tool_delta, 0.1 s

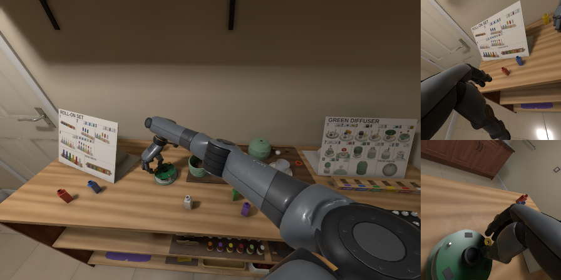R -269 546 466, -1 100 -1, -80 -1 -61, 19, tips 16 29 124, 25 64 125, 6 64 125, -13 40 67. L -548 319 72, -1 100 -1, 43 -1 -90, 96, tips 17 13 122, 29 -106 123, 6 -107 125, -18 -107 121. Base. Head -25 38. Camera 611, 0 62 79, 100 0 0

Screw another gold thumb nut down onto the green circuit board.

R502500503501500498501t500501499i500500500m500500500r500500500 L500500500500500500500 B500500500 E501500
